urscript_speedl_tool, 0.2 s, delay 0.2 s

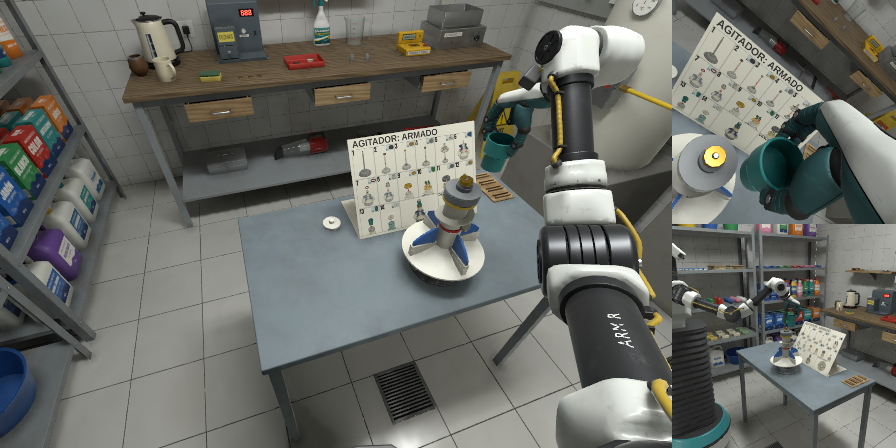R 350 347 609, 0 100 0, -31 0 95, 50, tips 15 12 124, 24 77 126, 6 76 125, -10 43 56, -22 42 51. Base. Head -18 42. Camera 733, 1 70 72, 100 -1 0

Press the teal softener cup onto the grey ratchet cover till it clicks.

speedl(in_tool([0.125, -0.001, 0.011, 0.00, 0.00, 0.00]), a=5)
rq_move(162)
set_thumb([0.000, 0.000, 0.000])
set_index([0.000, 0.000, 0.000])
set_middle([0.000, 0.000, 0.000])
set_ring([0.000, 0.000, 0.000])
set_little([0.000, 0.000, 0.000])
set_base([0.000, 0.000, 0.00])
set_head([0.00, 0.00])
